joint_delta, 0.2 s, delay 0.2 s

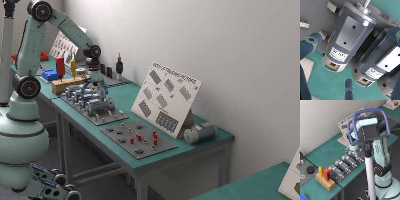R joints 3 -1 128 -11 41 -83, 325 -54 890, 1 -14 -99, 3 99 -14, 132, tips 0 -63 146, 69 36 143, -72 38 142. Torso joints 165. Base. Camera -627 -2040 1722, 51 78 -36, 84 -54 0

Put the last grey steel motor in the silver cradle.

R557463455627590441476t500500500i485495504m518492505 B500500500
